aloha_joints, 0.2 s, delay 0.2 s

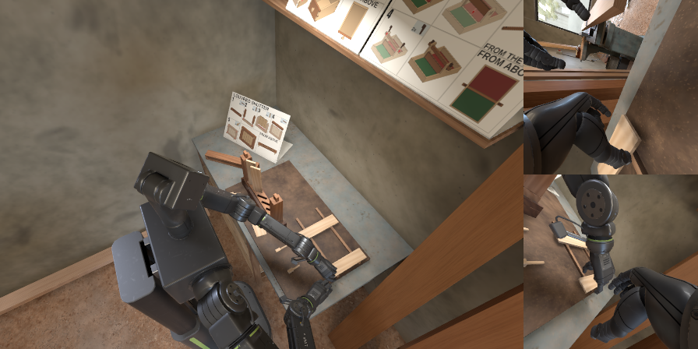R joints 37 72 -91 125 -27 -44 87, 400 -229 140, 34 -2 -94, 87 39 31, 62, tips 12 2 104, 18 76 106, 3 76 105, -11 77 102, -23 75 92. L joints 40 -3 -76 59 27 -30 -31, 508 -165 62, 53 1 -85, -2 100 0, 42, tips 13 -2 104, 13 -76 105, 5 -37 62, -8 -34 56, -18 -33 50. Torso joints 878. Base. Camera 112 -436 1278, 25 57 -78, 88 -46 -5
[0.693, -0.049, -1.318, 1.029, 0.472, -0.525, -0.539, 0.53, 0.013, -0.002, 0.104, 0.013, -0.076, 0.105, 0.005, -0.037, 0.062, -0.008, -0.034, 0.056, -0.018, -0.033, 0.050, 0.646, 1.248, -1.589, 2.188, -0.468, -0.763, 1.517, 0.76, 0.012, 0.002, 0.104, 0.018, 0.076, 0.106, 0.003, 0.076, 0.105, -0.011, 0.077, 0.102, -0.023, 0.075, 0.092, 0.878, 0.000, 0.000, 0.000]

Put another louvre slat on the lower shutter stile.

[0.694, -0.050, -1.320, 1.019, 0.480, -0.517, -0.545, 0.53, 0.013, -0.001, 0.104, 0.013, -0.076, 0.105, 0.005, -0.037, 0.062, -0.008, -0.034, 0.056, -0.018, -0.033, 0.050, 0.646, 1.248, -1.589, 2.187, -0.468, -0.762, 1.517, 0.76, 0.012, 0.001, 0.104, 0.018, 0.077, 0.106, 0.003, 0.077, 0.105, -0.011, 0.077, 0.102, -0.023, 0.078, 0.090, 0.878, 0.000, 0.000, 0.000]
